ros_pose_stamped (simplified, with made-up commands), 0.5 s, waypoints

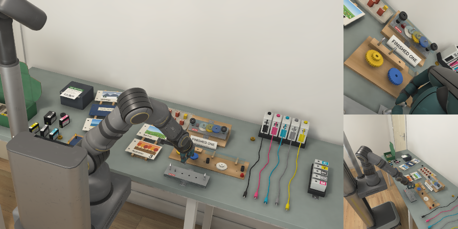R 380 -243 60, -1 0 -100, 97 -26 -1, 0, tips 15 31 90, 16 45 92, 6 38 53. Base. Camera -894 -551 1166, 79 24 -56, 33 -94 7
pose: {position: {x: 0.3802, y: -0.2430, z: 0.0600}, orientation: {x: -0.794, y: -0.608, z: 0.003, w: 0.002}}
gripper: {position: 0.0000}
thumb: {thumb_x: 0.0150, thumb_y: 0.0307, thumb_z: 0.0899}
index: {index_x: 0.0161, index_y: 0.0450, index_z: 0.0916}
middle: {middle_x: 0.0055, middle_y: 0.0378, middle_z: 0.0528}
base: {forward: 0.0000, left: 0.0000, turn_left: 0.000}

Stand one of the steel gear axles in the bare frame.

pose: {position: {x: 0.3533, y: -0.2403, z: 0.0506}, orientation: {x: -0.772, y: -0.636, z: 0.000, w: 0.002}}
gripper: {position: 0.0005}
thumb: {thumb_x: 0.0155, thumb_y: 0.0342, thumb_z: 0.0881}
index: {index_x: 0.0165, index_y: 0.0414, index_z: 0.0895}
middle: {middle_x: 0.0055, middle_y: 0.0378, middle_z: 0.0527}
base: {forward: -0.0001, left: 0.0001, turn_left: 0.000}
